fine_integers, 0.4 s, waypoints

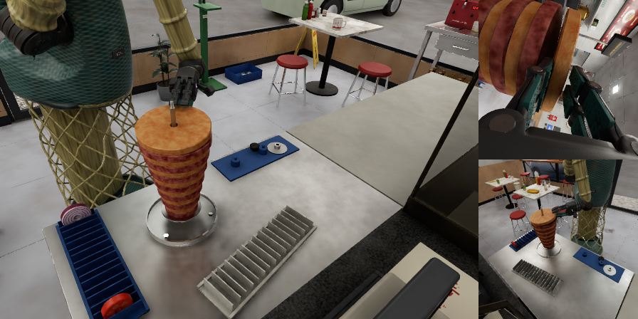R 643 -250 342, 40 -91 -12, 5 -10 99, 26. Camera 1090 -871 744, -31 73 -60, 90 42 5
64272,-25043,34230,16593,3532,3057,2641

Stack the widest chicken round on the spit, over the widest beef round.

61439,-21540,35490,16919,3974,2597,2940
